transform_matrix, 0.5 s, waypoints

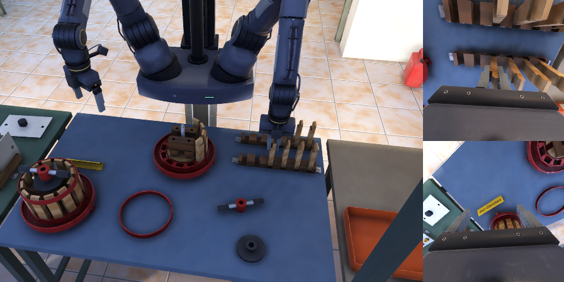R 393 -309 247, -1 0 -100, 56 83 0, 100. L 406 292 89, 0 0 -100, 11 99 0, 16. Base. Camera 1242 119 931, -71 -3 -70, -5 100 0
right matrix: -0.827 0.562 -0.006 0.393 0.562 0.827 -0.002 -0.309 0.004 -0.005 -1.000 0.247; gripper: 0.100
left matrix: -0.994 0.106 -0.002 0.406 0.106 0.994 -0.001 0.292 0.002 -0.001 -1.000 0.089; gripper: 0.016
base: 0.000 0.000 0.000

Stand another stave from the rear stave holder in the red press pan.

left matrix: -0.995 0.098 -0.003 0.406 0.098 0.995 -0.002 0.290 0.003 -0.002 -1.000 0.106; gripper: 0.000
